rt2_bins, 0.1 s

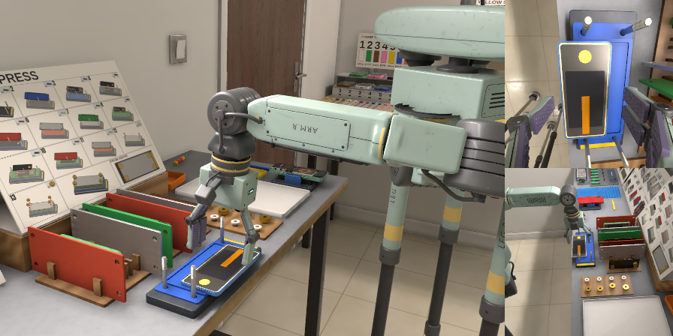R 650 -73 917, 4 -9 -100, 48 -87 10, 90. Base. Camera 1034 572 1306, -54 -78 -31, -83 56 3

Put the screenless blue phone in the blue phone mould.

0 128 127 128 132 131 128 64 128 128 128
